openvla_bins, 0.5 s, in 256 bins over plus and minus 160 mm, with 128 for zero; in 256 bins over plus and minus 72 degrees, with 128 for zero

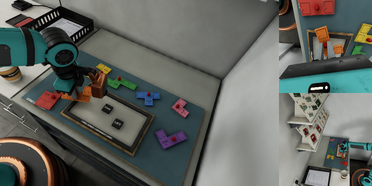R -248 3 617, -12 57 82, 16 -80 58, 12. Camera 614, 11 -57 -81

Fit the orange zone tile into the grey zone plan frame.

138 160 130 125 140 146 1
